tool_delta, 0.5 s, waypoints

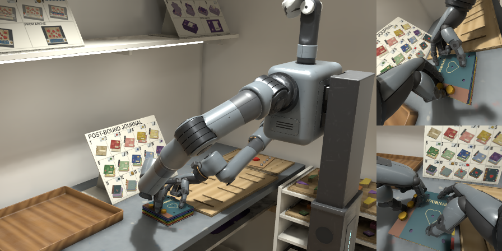R -36 760 1618, -37 85 -37, -66 5 75, 55, tips 20 -2 123, 28 95 125, 6 44 74, -13 41 65. L -90 756 1557, 0 100 5, 2 5 -100, 22, tips 14 -27 124, 25 -64 125, 6 -67 125, -13 -41 67. Base. Camera 806, 1 27 96, 100 -3 0

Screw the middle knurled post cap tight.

R495502507499499500497t497501500i500498500m500500500r500500500 L496503506500507626478t506470490i499515495m500514495r500500497 B500500500
